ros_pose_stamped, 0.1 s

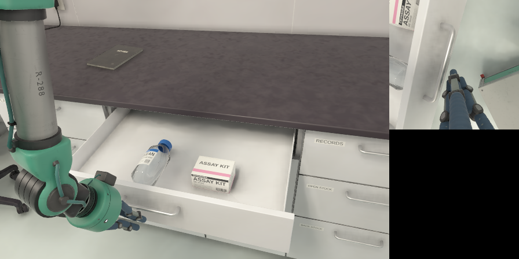R 409 186 707, 46 23 -86, 24 -96 -12, 14. Camera 353 -366 1358, 32 74 -59, 89 -45 -8
pose: {position: {x: 0.4094, y: 0.1860, z: 0.7070}, orientation: {x: -0.958, y: -0.101, z: -0.251, w: 0.091}}
gripper: {position: 0.0137}

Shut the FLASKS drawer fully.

pose: {position: {x: 0.4148, y: 0.1920, z: 0.7067}, orientation: {x: -0.958, y: -0.101, z: -0.251, w: 0.091}}
